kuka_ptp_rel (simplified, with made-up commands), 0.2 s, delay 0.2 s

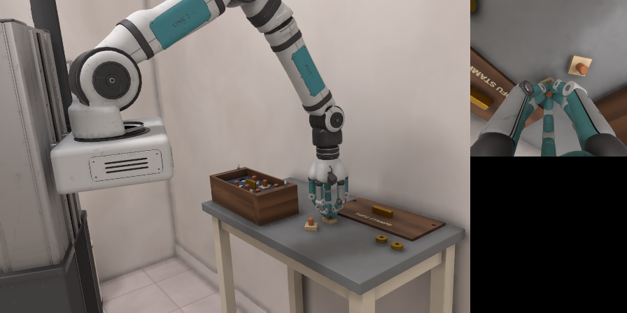R joints -17 53 97 0 30 -90, 579 154 34, 0 0 -100, -29 96 0, 12, tips 0 -14 148, 13 -4 148, 8 12 148, -8 11 147, -12 -4 147. Torso joints 751. Base. Camera 136 -840 463, 19 95 -24, 97 -21 -8

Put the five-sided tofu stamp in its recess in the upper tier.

PTP_REL {A1 -0.17, A2 -2.76, A3 1.32, A4 0.01, A5 1.42, A6 0.17}
GRIP(0.0)
SET_thumb({thumb_x 0.0, thumb_y 5.2, thumb_z -3.7})
SET_index({index_x -7.5, index_y 2.9, index_z -5.4})
SET_middle({middle_x -4.9, middle_y -7.0, middle_z -6.0})
SET_ring({ring_x 5.1, ring_y -6.9, ring_z -5.4})
SET_little({little_x 7.7, little_y 2.4, little_z -5.3})
